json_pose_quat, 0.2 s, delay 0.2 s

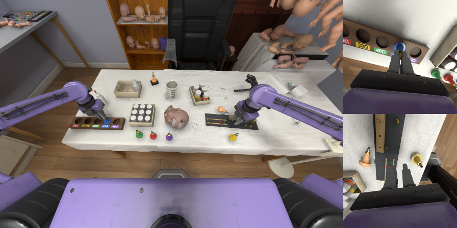R 416 -353 105, 1 1 -100, -97 -26 -1, 18. L 455 398 89, 0 0 -100, 11 -99 0, 10. Base. Head 0 58. Camera 118 -1 652, 53 0 -85, 0 -100 0
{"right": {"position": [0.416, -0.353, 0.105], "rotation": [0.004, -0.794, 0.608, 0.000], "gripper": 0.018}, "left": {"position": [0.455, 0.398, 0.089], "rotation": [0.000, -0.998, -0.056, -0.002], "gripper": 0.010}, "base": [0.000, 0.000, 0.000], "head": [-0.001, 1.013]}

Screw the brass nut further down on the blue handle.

{"right": {"position": [0.433, -0.454, 0.071], "rotation": [0.001, -0.816, 0.578, -0.002]}, "left": {"position": [0.455, 0.398, 0.084], "rotation": [0.000, -0.980, 0.197, 0.001], "gripper": 0.000}, "head": [-0.002, 1.011]}
